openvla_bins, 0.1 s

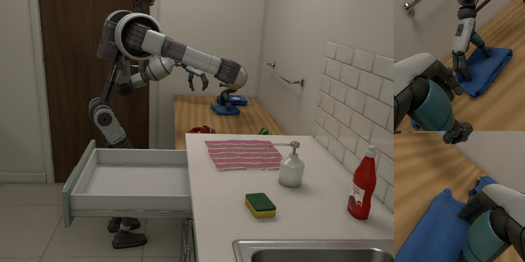R 191 -165 2519, -5 93 36, -21 -36 91, 102, tips 21 -4 154, 30 118 155, 6 118 155. L 9 -301 2594, 10 95 30, -97 3 24, 55, tips 22 -20 153, 30 -96 155, 5 -96 155. Base. Camera 1503, 5 -94 -33

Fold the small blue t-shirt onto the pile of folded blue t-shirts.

128 129 126 128 135 130 219 128 128 128 128 128 128 128 128 128 128 128 128 128 128 128 118 128 128 128 128 128 128 128 128 128 128 128 128
